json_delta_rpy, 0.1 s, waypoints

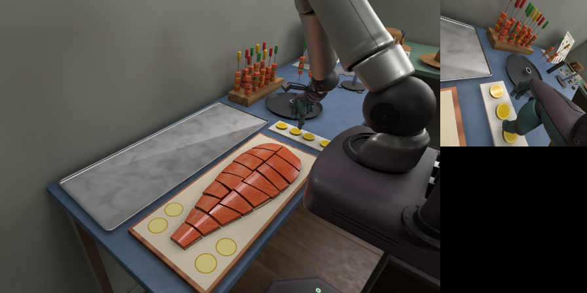R 361 -300 64, 1 -1 -100, 64 -77 1, 56, tips 14 12 125, 24 82 126, 6 83 125, -10 41 66, -21 39 59. Base. Camera 21 580 571, 51 -64 -57, -77 -63 2

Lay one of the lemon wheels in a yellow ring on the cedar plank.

{"arm": {"position": {"x": -0.7, "y": -1.1, "z": -6.6}, "rotation": {"roll": 0.0, "pitch": -0.2, "yaw": 0.6}, "grip": 0.57, "thumb": {"thumb_x": 0.1, "thumb_y": 0.8, "thumb_z": 0.0}, "index": {"index_x": 0.0, "index_y": 0.2, "index_z": 0.0}, "middle": {"middle_x": 0.0, "middle_y": 0.2, "middle_z": 0.0}, "ring": {"ring_x": -0.1, "ring_y": 0.0, "ring_z": -0.8}, "little": {"little_x": -0.4, "little_y": 0.0, "little_z": -0.9}}, "base": {"forward": 0.1, "left": 0.2, "turn_left": 0.0}}
